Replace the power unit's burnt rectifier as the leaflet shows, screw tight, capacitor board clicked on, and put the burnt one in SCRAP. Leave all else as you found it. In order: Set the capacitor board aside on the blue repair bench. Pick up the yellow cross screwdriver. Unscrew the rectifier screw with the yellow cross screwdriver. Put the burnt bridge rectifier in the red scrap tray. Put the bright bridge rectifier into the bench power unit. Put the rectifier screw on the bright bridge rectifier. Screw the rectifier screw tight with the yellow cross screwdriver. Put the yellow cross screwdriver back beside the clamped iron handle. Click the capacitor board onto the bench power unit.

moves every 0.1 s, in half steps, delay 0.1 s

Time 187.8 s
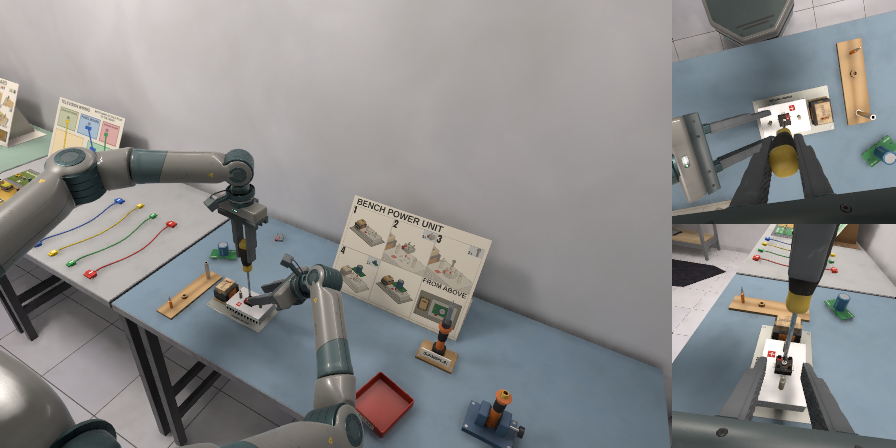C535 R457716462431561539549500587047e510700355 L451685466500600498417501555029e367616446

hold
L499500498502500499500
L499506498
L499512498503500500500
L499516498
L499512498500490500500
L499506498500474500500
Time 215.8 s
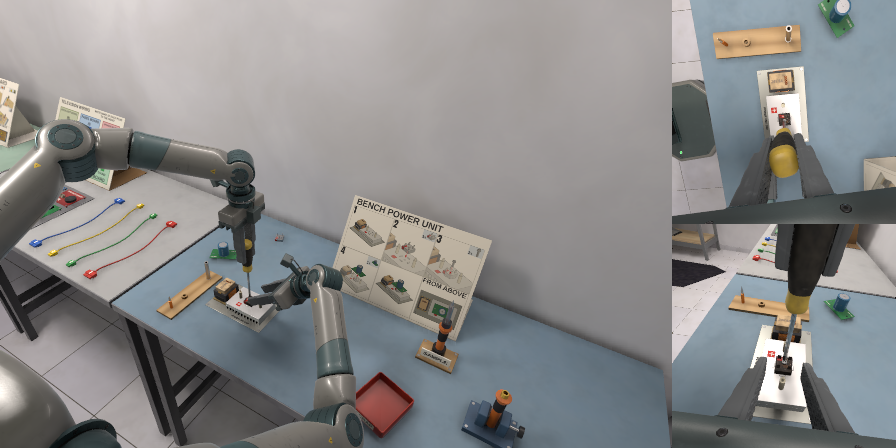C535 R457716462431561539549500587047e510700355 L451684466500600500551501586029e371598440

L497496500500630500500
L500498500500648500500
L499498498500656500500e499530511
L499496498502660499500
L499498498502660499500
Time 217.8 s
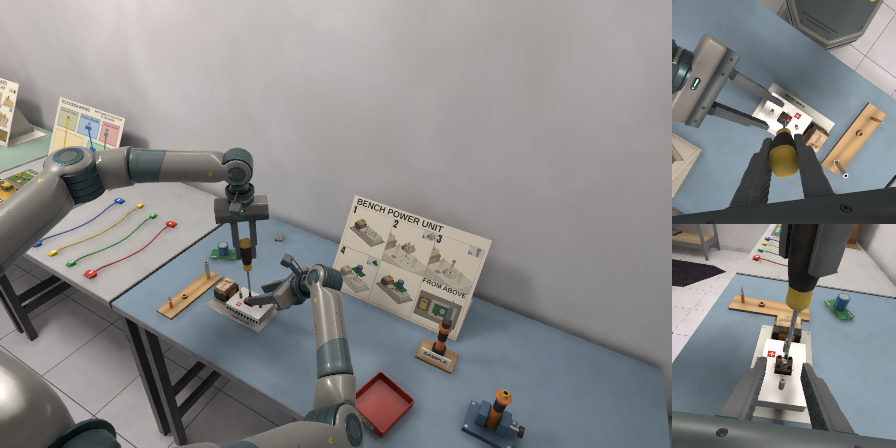C535 R457716462431561539549500587047e510700355 L451684466501600499401501489029e367615446

L499498498501632502500
L500496497500586500500
hold
L497498497500516500500
hold
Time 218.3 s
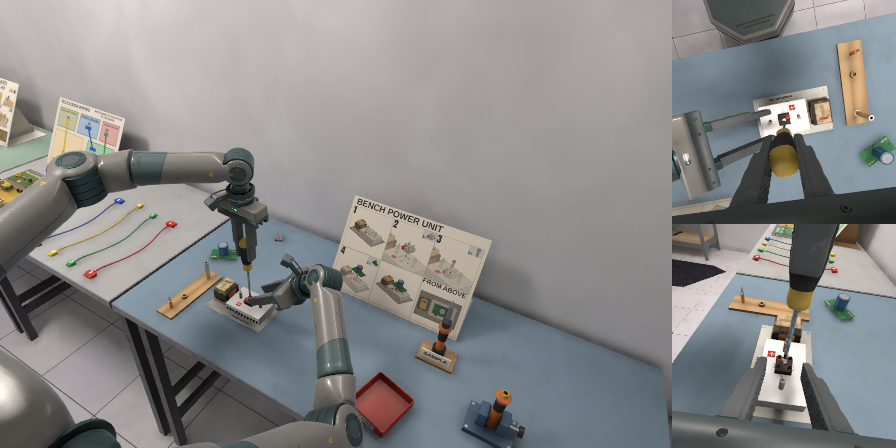C535 R457716462431561539549500587047e510700355 L451684466500600499416501554029e367618447

hold
hold
L499502498
L499506498
L499512498
L499516498
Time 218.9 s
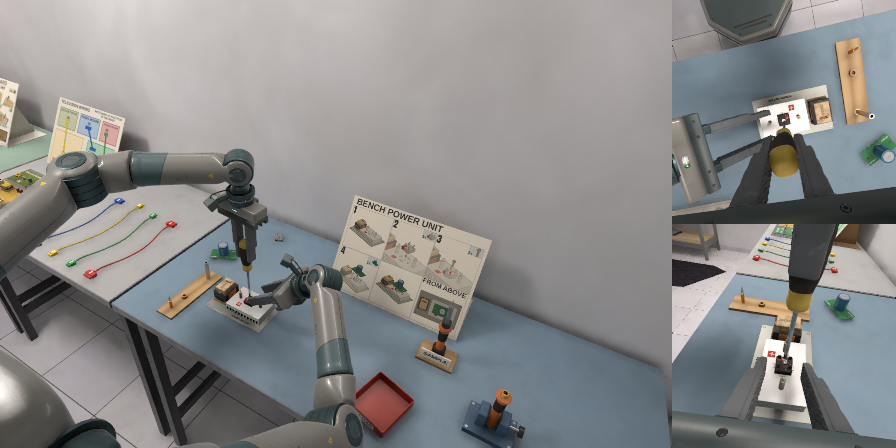C535 R457716462431561539549500587047e510700355 L451685466500600499417500555029e367619447

L497514497502492499500
L497508497502476499500
L499504498500436500500e506496498
L499504498500398500500
L500504500500368500500
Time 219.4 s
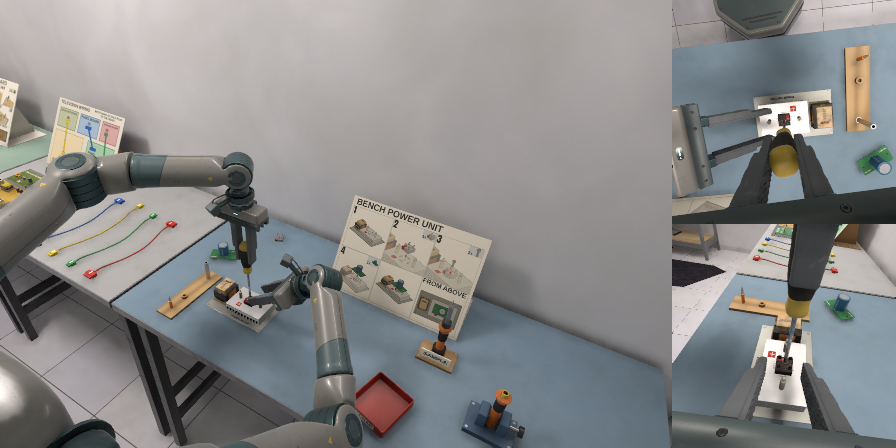C535 R457716462431561539549500587047e510700355 L451686466501600499405501532029e367618447

L500504500500352500500
L498504501500346500500
L497504500500344500500
L497502500500344500500e505488496
L497502500501344502500
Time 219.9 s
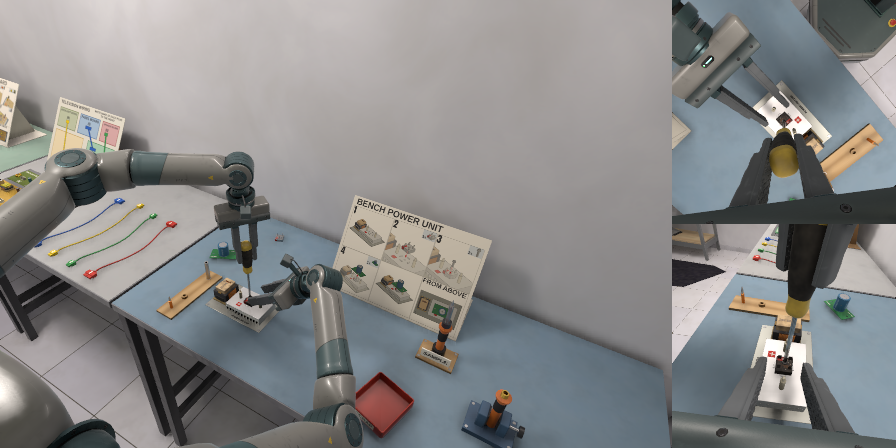C535 R457716462431561539549500587047e510700355 L451686466501600500422500438029e367616446

L497502500501344502500
L497502500501344502500
L496502501501344502500
L494502500500344500500e509482495
L494502500501344502500
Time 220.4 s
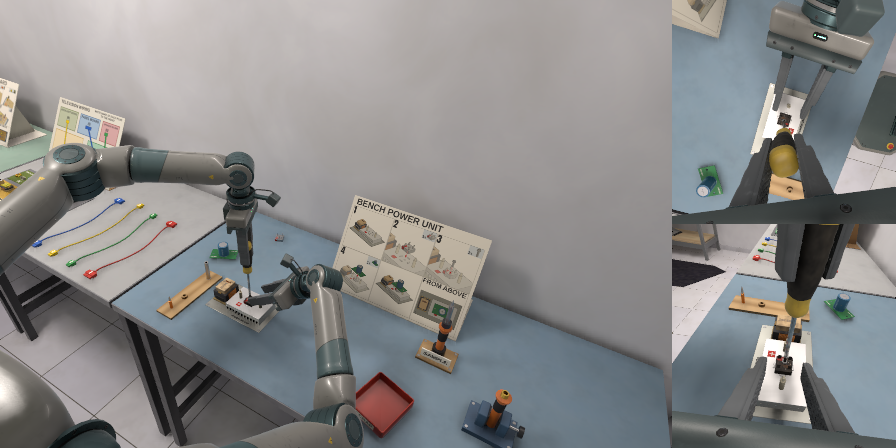C535 R457716462431561539549500587047e510700355 L451686466500600500513500401029e368613446

L494502500501344502500
L496502498501344502500
L496502498501344502500
L496502498500344503500
L496502498500344503500e514478488
